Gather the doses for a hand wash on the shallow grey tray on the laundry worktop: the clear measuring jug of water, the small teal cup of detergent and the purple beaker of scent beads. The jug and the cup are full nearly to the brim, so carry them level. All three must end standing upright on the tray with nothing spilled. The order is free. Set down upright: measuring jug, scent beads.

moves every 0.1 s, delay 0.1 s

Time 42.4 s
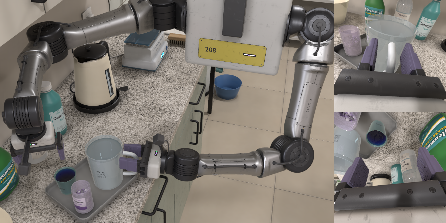C538 R417680429495598520403500477094e413633501 L467696446401494513513500599045e593704457

hold
hold
L507499499
L515498497
L526498495
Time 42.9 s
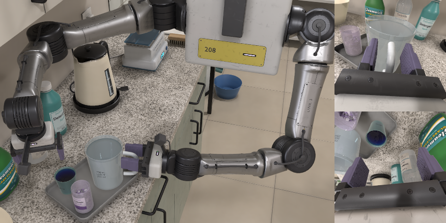C538 R417680429495598520403500477094e413633501 L469695446401493513513500599045e594704456

L534496495
L540494494
L542492494500500500540
L543489493500500500540e543492491
L541487493500501500540e541490492
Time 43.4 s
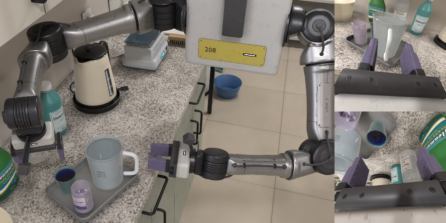C538 R417680429495598520403500477094e413633501 L490692443401494512512500599045e613702452

L531488495500501500540
L519492497500500501540
L508496499500500501540
L502499501500500500533
hold
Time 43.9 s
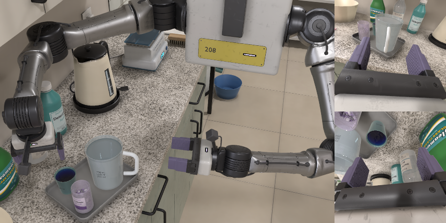C538 R417680429495598520403500477094e413633501 L502688442401494513513500599074e628699451

hold
hold
hold
hold
hold
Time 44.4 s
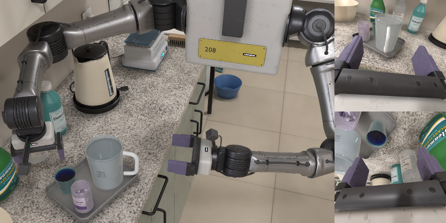C538 R417680429495598520403500477094e413633501 L502688442401494513513500599094e628699450

hold
hold
hold
hold
hold
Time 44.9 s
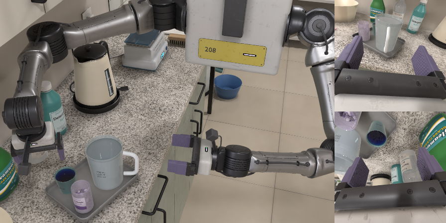C538 R417680429495598520403500477094e413633501 L502688442401494513513500599094e628699450

hold
hold
hold
hold
hold
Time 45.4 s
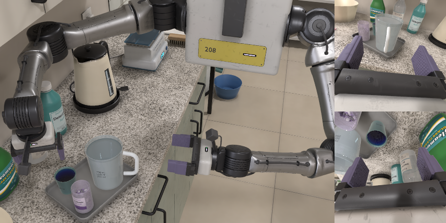C538 R417680429495598520403500477094e413633501 L502688442401494513513500599094e628699450

hold
hold
hold
hold
hold
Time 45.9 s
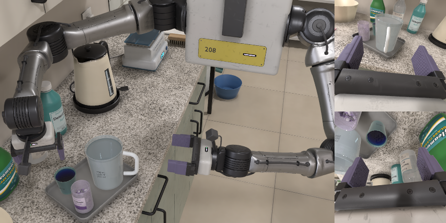C538 R417680429495598520403500477094e413633501 L502688442401494513513500599094e628699450

hold
hold
hold
hold
hold
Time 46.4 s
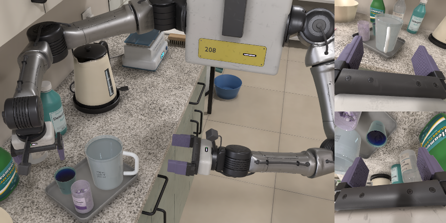C538 R417680429495598520403500477094e413633501 L502688442401494513513500599094e628699450

done
